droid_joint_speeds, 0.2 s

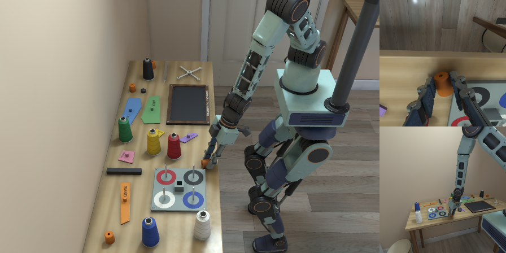R joints -53 38 -16 134 -10 -9 35, 377 237 30, 32 10 -94, -32 95 0, 29. Torso joints 391. Base. Camera 446 1174 1057, 1 -74 -67, -100 -1 1

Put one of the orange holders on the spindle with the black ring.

[-0.08, -0.23, -0.05, -0.05, -0.07, 0.37, -0.10, 1.00, -0.001, 0.000, 0.000, 0.00]
